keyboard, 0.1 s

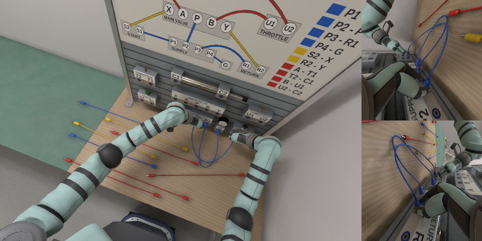R 341 718 340, 21 81 54, -95 5 29, 1, tips 14 30 105, 13 51 106, 6 38 53. L 154 718 406, 16 82 55, -94 -5 34, 2, tips 14 -29 104, 14 -50 106, 6 -38 53. Base. Camera 809, 9 86 50, 99 -11 0

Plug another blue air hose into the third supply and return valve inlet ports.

R> x1 thumb -1 0 0 L> w1 x2
